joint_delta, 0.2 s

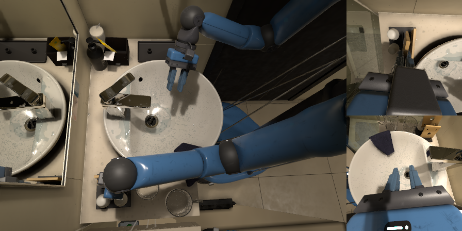R joints -22 8 108 43 -95 98, 438 90 201, -2 72 -69, 90 31 30, 28. L joints 27 19 97 -1 -103 -17, 532 451 162, 20 12 -97, 19 -98 -8, 7. Torso joints 757. Camera 402 435 909, 2 -32 -95, -96 -28 8

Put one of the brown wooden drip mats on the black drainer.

R500500501500500500500 L516382681548581374493
